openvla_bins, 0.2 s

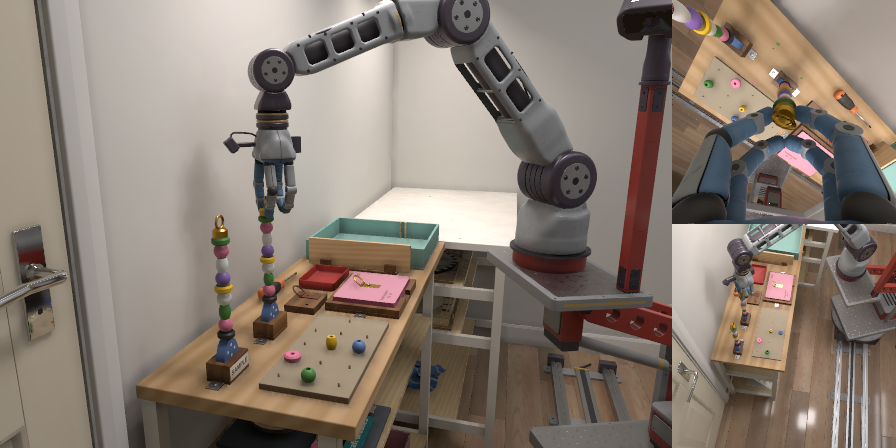R -116 -30 1016, 1 97 23, -40 -21 89, 18, tips 18 -16 146, 18 18 146, -18 8 143, -18 -7 143. Base. Camera 1243, -1 -97 -24

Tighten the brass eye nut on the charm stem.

127 130 122 129 213 149 8 128 128 128 128 128 128 128 128 128 128 128 128 128 128 128
